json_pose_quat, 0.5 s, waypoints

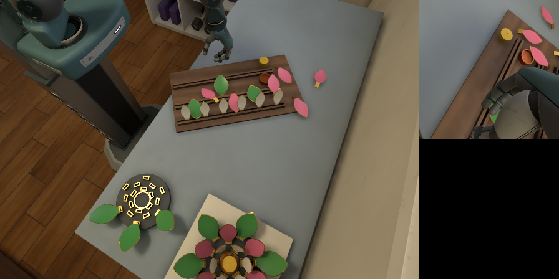R 415 246 119, -47 -22 -85, 77 37 -52, 30, tips 15 25 124, 21 69 125, 4 69 125. Base. Camera 701 -266 710, -21 32 -92, 89 46 -4
{"arm": {"position": [0.415, 0.246, 0.119], "rotation": [0.149, -0.512, -0.816, 0.226], "gripper": 0.030, "thumb": [0.015, 0.025, 0.124], "index": [0.021, 0.069, 0.125], "middle": [0.004, 0.069, 0.125]}, "base": [0.000, 0.000, 0.000]}

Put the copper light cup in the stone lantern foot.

{"arm": {"position": [0.508, 0.344, 0.114], "rotation": [-0.039, -0.093, -0.961, 0.258], "index": [0.021, 0.070, 0.125]}}
